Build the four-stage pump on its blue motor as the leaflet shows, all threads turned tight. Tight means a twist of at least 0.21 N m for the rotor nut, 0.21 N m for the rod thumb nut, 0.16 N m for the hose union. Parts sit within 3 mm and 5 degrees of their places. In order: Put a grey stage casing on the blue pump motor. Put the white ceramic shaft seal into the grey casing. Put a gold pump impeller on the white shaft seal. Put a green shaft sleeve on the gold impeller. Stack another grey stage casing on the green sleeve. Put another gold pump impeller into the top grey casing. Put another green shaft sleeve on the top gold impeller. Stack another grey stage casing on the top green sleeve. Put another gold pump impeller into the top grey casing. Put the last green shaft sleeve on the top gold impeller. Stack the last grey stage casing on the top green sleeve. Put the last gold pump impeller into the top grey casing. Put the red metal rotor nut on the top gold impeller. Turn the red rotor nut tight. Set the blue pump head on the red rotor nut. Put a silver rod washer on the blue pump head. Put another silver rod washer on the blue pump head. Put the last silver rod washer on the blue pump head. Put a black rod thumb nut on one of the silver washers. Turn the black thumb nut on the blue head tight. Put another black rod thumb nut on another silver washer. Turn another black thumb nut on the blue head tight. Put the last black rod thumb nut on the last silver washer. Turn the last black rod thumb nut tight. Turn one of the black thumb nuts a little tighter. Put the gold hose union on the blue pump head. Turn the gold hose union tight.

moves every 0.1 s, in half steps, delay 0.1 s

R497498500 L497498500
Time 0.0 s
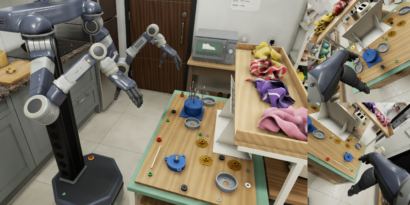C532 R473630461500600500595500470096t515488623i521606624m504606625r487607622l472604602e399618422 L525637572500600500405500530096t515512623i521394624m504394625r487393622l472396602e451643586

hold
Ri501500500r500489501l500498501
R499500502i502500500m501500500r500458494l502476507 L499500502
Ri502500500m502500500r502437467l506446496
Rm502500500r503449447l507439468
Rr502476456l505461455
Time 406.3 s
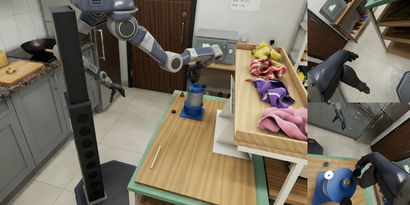C532 R564657567500600500435500576028t515525624i523568625m506568626r490540566l479539560e521603508 L437715606500600500428500431096t515512623i521394624m504394625r487393622l472396602e376610551

Rt500504500i500496500m500495500
Rt500505500i500495500
R497498500500504500500i500495500m500494500
R498498499500524500500t499500500i500499500m500498499
R498498499500550500500t500507498i500497499m500496498r500500499l500500499
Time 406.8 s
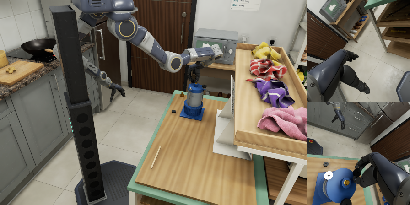C532 R564656568500600500438500579022t515527625i524564626m506565626r490540566l479539560e519605507 L437715607500600500428500431096t515512623i521394624m504394625r487393622l472396602e376610551

R500500497500578500500t502514496i499495498m500494497r500500497l500500497
R500500497500598500500t503519494i499492497m499491496
R498498499500606500500t503517495r500500497l501500497
R498498499500608500500r500500497l501501498
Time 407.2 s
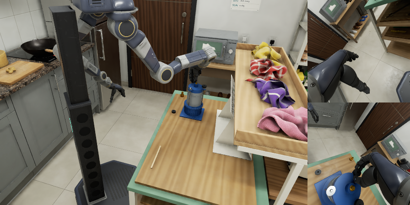C532 R564657567500600500486500599020t515529624i524564625m506564625r490540564l479539557e508617501 L437715606500600500428500431096t515512623i521394624m504394625r487393622l472396602e376610551

R498498499500606500500r500500497l501501498
R497498500500604500500r500500497l500500498e436524502
R499498502501606498500r500500497l500500498e439514528
R500498500500608500500e444502550
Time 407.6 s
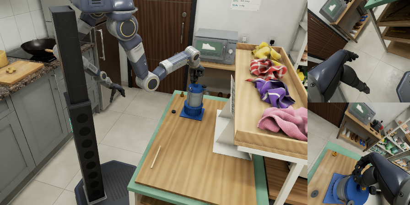C532 R564657567499600500569500573019t515530624i524564625m505564625r490540560l479540554e488626500 L437715607500600500428500431096t515512623i521394624m504394625r487393622l472396602e376610551

R498498499498606499500r500501497l500501498
R497498500498604499500
R498498499500606500500
R500498500499606502500i498492498m501493498r499501499l500501499
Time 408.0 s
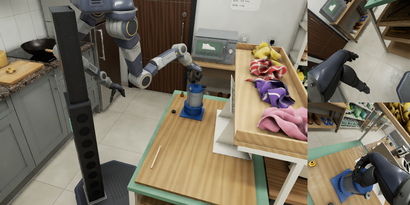C532 R564657567500600500599500511019t515530624i524564625m505563625r490541557l479541552e484624508 L437715607500600500428500431096t515512623i521394624m504394625r487393622l472396602e376610551

R498498499499592502500
R498496499498570499500t502514496i498493498m500494498
R498498499498522499500t501506499i500497499m500497499
R500498497499470502500t500499500i501500500m499500500r501499500l500499501
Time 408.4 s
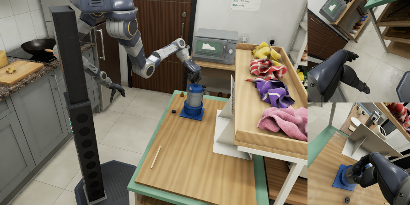C532 R564657568501600500584499445019t514530624i524564625m506564625r490542556l478542551e489616522 L437715607500600500428500431096t515512623i521394624m504394625r487393622l472396602e376610551

R500498497500430503500t501498500i500502500m500501500
R498498499502406501500t500498500i500503500m500503500
R497500497500396500500
R498500496500396500500
